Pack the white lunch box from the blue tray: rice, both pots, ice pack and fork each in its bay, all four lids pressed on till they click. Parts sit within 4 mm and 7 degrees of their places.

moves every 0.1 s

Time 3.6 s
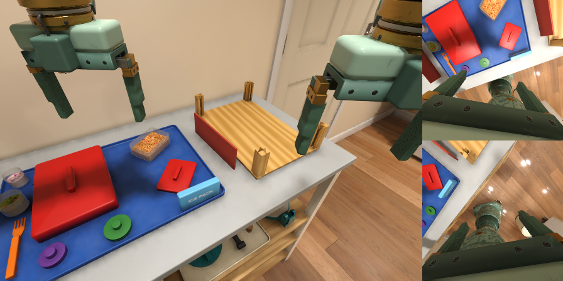C540 R548546300500600500600500491110e614504271 L461546320499600501600501492110e400507286 E505540

hold
E514500
E541500
E575501
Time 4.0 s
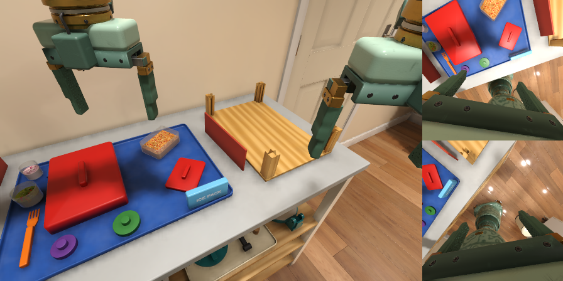C540 R554546296500600500598500483110e617504261 L469546324499600501599501483110e405507295 E510540

E606501
E625501
E627501
E612501
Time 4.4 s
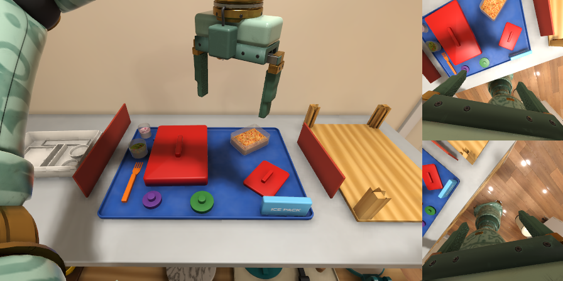C540 R580546264500600500578500437110e618504203 L519546329500600501578501437110e449507336 E539540

E581501
hold
hold
hold
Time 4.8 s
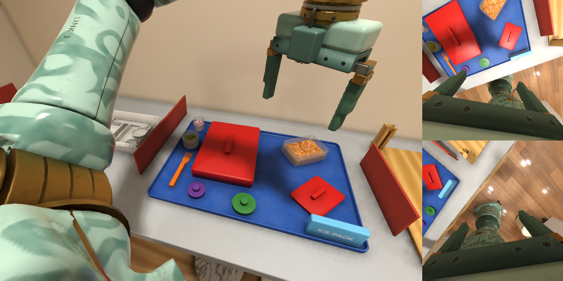C541 R585546248500600500562500422110e609504180 L540546324500600501563501422110e473506345 E551540

hold
hold
hold
hold
